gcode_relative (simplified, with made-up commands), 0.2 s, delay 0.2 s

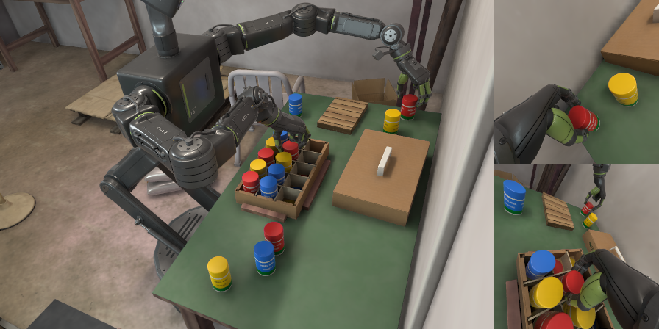R 385 16 78, 1 0 -100, 71 71 1, 42, tips 15 16 124, 24 73 125, 6 73 125, -10 43 56, -22 42 51. L 666 381 71, 1 0 -100, -93 38 0, 50, tips 15 -14 125, 24 -79 125, 7 -79 125, -10 -40 66, -21 -39 60. Base. Camera 750 -857 821, -39 65 -65, 89 44 -10

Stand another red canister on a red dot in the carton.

T1 G91 G1 X0.0 Y0.0 Z0.0 A0.0 B0.0 C0.0 S58.1
T1 M100 (thumb) 0.5 0.0 0.1
T1 M100 (index) -0.1 4.2 0.2
T1 M100 (middle) 0.0 4.4 0.0
T1 M100 (ring) 0.1 -2.2 4.1
T1 M100 (little) -0.7 -0.2 2.3
T2 G91 G1 X0.0 Y0.0 Z0.0 A0.0 B0.0 C0.0 S39.9
T2 M100 (thumb) 0.0 2.2 -1.0
T2 M100 (index) 0.0 3.0 0.0
T2 M100 (middle) 0.0 3.1 0.0
